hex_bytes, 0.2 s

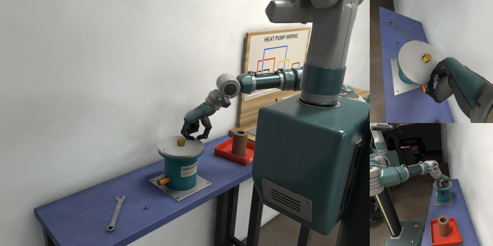R 48 481 1023, 1 100 -1, -100 1 0, 2, tips 18 35 106, 18 58 108, 6 45 63, -10 42 57, -22 41 51. Camera 1407, 1 38 93, 100 -2 0

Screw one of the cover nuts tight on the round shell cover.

80C7FD8007FD811BDCFFB800800800800800800800800800800800800800800800
